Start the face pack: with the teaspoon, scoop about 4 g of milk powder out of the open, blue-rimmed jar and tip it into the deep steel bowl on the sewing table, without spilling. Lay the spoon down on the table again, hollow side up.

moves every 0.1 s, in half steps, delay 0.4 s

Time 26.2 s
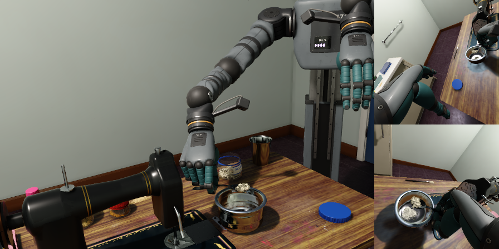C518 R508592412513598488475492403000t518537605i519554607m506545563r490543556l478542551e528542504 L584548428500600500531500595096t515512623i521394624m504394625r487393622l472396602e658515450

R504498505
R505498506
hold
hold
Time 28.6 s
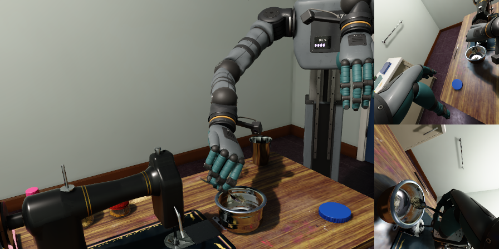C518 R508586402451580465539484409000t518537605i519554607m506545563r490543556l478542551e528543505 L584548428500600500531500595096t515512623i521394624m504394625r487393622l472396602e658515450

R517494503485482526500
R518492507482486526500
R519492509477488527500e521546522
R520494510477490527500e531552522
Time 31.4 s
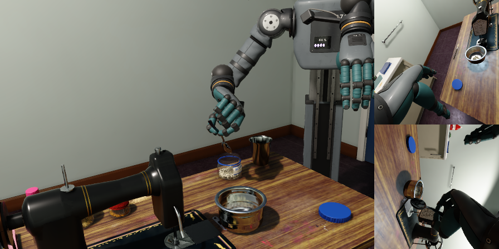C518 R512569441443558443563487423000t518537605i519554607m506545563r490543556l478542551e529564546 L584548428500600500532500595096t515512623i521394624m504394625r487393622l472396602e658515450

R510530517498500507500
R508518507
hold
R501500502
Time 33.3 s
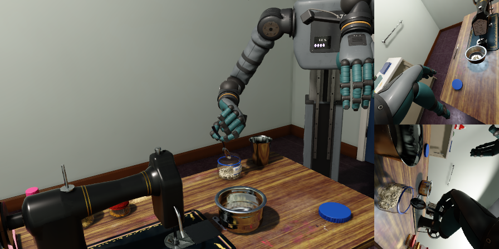C518 R515581459433545441560487421000t517537605i519554607m506545563r490543556l478542551e541568570 L584548428500600500531500595096t515512623i521394624m504394625r487393622l472396602e658515450

R506518495
R505516496503500498500
R502512496507498492500
R502510496511498487500
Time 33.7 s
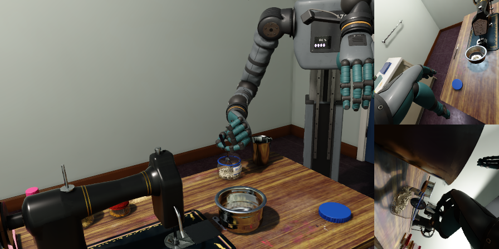C518 R518588459427533440561492422000t517537605i519554607m506545563r490543556l478542551e554573571 L584548428500600500531500595096t515512623i521394624m504394625r487393622l472396602e658515450

R500508497515500479500
R499506498515500474500
R500504507515500477500
R503502515513500483500
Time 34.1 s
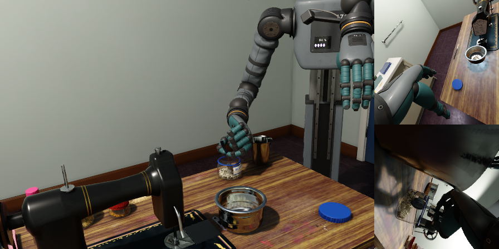C518 R519592458429537441562493422000t517537605i519554607m506545563r490543556l478542551e554574569 L584548428500600500531500595096t515512623i521394624m504394625r487393622l472396602e658515450

R507500517507500490500
R506498515505500494500
R498498507509500488500
R490500500513502481500
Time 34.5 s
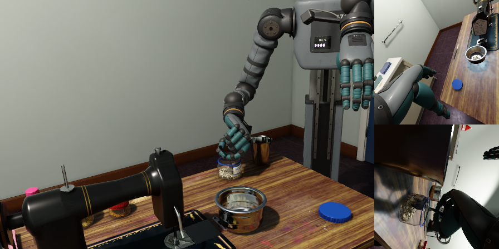C518 R519594458437555446560492421000t517537605i519554607m506545563r490543556l478542551e551574566 L584548428500600500531500595096t515512623i521394624m504394625r487393622l472396602e658515450

R485498493517502473500e456492468
R484498492519502469500
R482500493519502469500
R484502495518502467500
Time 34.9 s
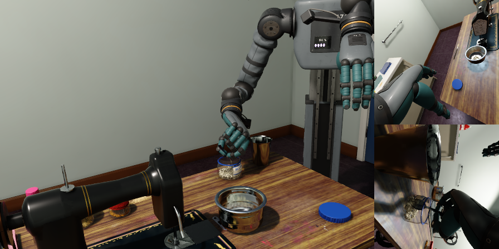C518 R519594461442564450560491420000t517537605i519554607m506545563r490543556l478542551e549573566 L584548428500600500531500595096t515512623i521394624m504394625r487393622l472396602e658515450

R485500493518502467500
R485498493519504469500
R486496495519504469500
R486496495519502469500
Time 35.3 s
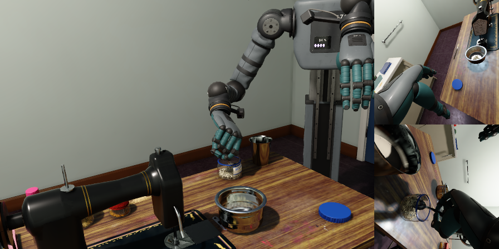C518 R515595459459583461556490418000t517537605i519554607m506545563r490543556l478542551e540571558 L584548428500600500531500595096t515512623i521394624m504394625r487393622l472396602e658515450

R489498495519502469500i503486491
R492500496520500470500
R495496496520500470500t503515492
R496490495520502470500
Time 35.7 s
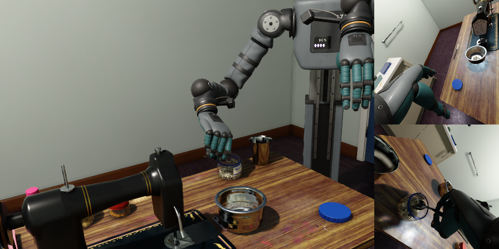C518 R512596458481595475551488415000t517537605i519554607m506545563r490543556l478542551e532567549 L584548428500600500531500595096t515512623i521394624m504394625r487393622l472396602e658515450

R495482489519504471500
R493474480515510474500
R492472462511520482500
R493478443506530491500
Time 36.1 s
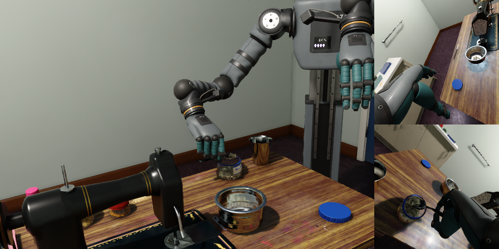C518 R511596457504600491548490413000t518537605i519554607m506545563r490543556l478542551e527562539 L584548428500600500531500595096t515512623i521394624m504394625r487393622l472396602e658515450

R494488435502536499500
R495494432500538500500
R496496431498538501500
R497498432498538501500
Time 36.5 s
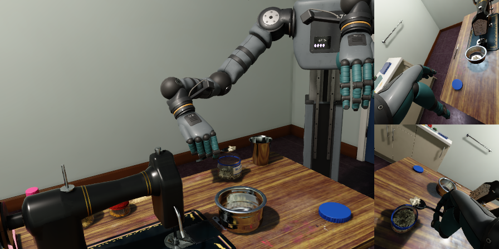C518 R510591451521598500536492407000t518537605i519554607m506545563r490543556l478542551e524556527 L584548428500600500531500595096t515512623i521394624m504394625r487393622l472396602e658515450

R499498434498538501500
R501498434500538503500
R505504432499534506500
R506508434499528508500
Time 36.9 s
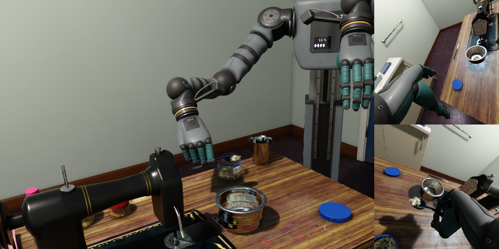C518 R508590435521598495508493401000t518537605i519554607m506545563r490543556l478542551e526554518 L584548428500600500531500595096t515512623i521394624m504394625r487393622l472396602e658515450

R505510449499520508500
R504508465500512507500
R505504484
R503498498
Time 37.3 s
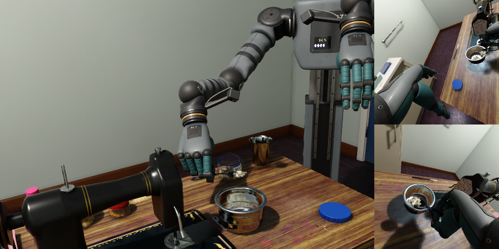C518 R508591419517598490482493402000t518537605i519554607m506545563r490543556l478542551e531551509 L584548428500600500531500595096t515512623i521394624m504394625r487393622l472396602e658515450

R502498503498500501500
hold
R504498505
hold
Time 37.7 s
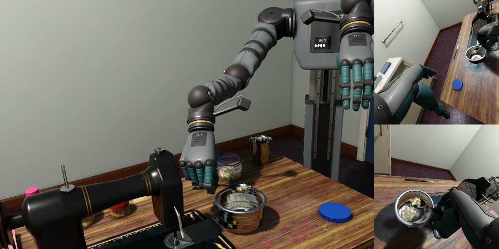C518 R508592412513599489475493404000t518537605i519554607m506545563r490543556l478542551e535547502 L584548428500600500531500595096t515512623i521394624m504394625r487393622l472396602e658515450

hold
hold
hold
R502496499500494507500
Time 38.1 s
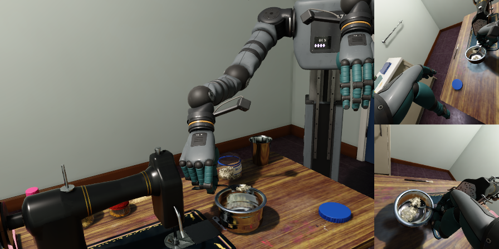C518 R508592412512599488475492404000t518537605i519554607m506545563r490543556l478542551e535547502 L584548428500600500532500595096t515512623i521394624m504394625r487393622l472396602e658515450

R501494494500488517500
R500490490499484526500
R501490487499480528500
R503488488500478530500
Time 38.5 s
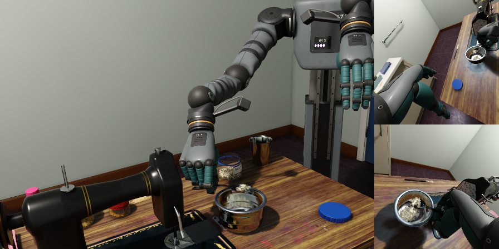C518 R508593412512599489475492403000t518537605i519554607m506545563r490543556l478542551e535547502 L584548428500600500531500595096t515512623i521394624m504394625r487393622l472396602e658515450

R505490489500480530500
R506490488498480531500
R506490488498478531500
R509490488497478530500
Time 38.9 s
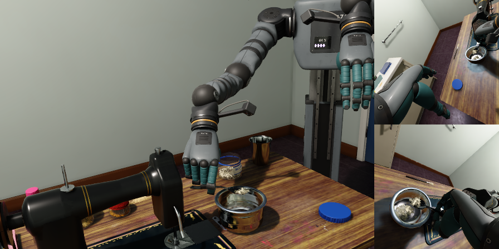C518 R507591409494599489490488401000t518537605i519554607m506545563r490543556l478542551e535545500 L584548428500600500531500595096t515512623i521394624m504394625r487393622l472396602e658515450

R510490490496480528500
R510490493491480529500
R508488494489478528500
R509490496487478527500
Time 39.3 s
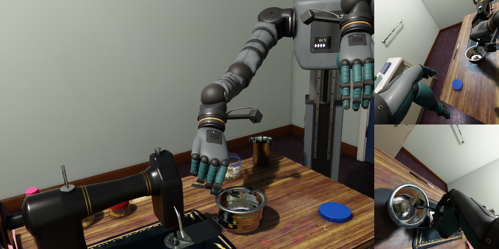C518 R506590406476596486507487401000t518537605i519554607m506545563r490543556l478542551e536545499 L584548428500600500531500595096t515512623i521394624m504394625r487393622l472396602e658515450

R510490497487480527500
R513492498489480528500
R513492498489478528500
R513492498487478527500
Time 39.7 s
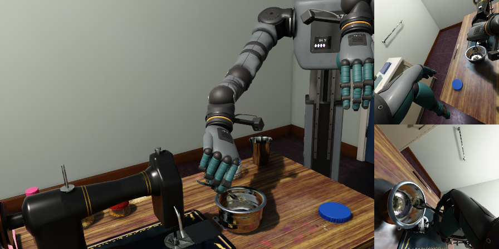C518 R507587403458587475526485405000t518537605i519554607m506545563r490543556l478542551e536548502 L584548428500600500531500595096t515512623i521394624m504394625r487393622l472396602e658515450

R514492499487480527500
R516494501487480527500
R515494504486482528500
R518494507481486529500
